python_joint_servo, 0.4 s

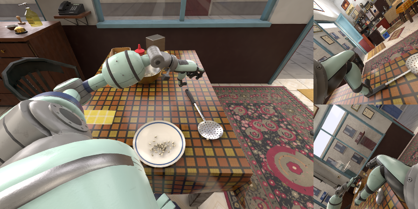R joints 11 17 2 117 -86 60 -140, 478 -96 980, -20 98 10, 98 20 5, 96, tips 15 -12 123, 21 106 124, 4 106 125, -13 107 122. L joints 25 63 -17 115 63 -50 1, 571 319 906, 38 -8 -92, -80 48 -37, 26, tips 16 -18 107, 16 -76 107, 6 -43 74, -10 -40 66. Torso joints 308. Camera 104 59 1257, 50 52 -69, 72 -70 -1
right.servo_j([0.196, 0.295, 0.029, 2.035, -1.493, 1.047, -2.445])
right.gripper.move(0.096)
right.move_thumb(0.015, -0.012, 0.123)
right.move_index(0.021, 0.106, 0.124)
right.move_middle(0.004, 0.106, 0.125)
right.move_ring(-0.013, 0.107, 0.122)
left.servo_j([0.438, 1.099, -0.297, 2.006, 1.099, -0.872, 0.015])
left.gripper.move(0.026)
left.move_thumb(0.016, -0.018, 0.107)
left.move_index(0.016, -0.076, 0.107)
left.move_middle(0.006, -0.043, 0.074)
left.move_ring(-0.010, -0.040, 0.066)
torso.move(0.308)

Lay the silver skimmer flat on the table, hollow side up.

finish()
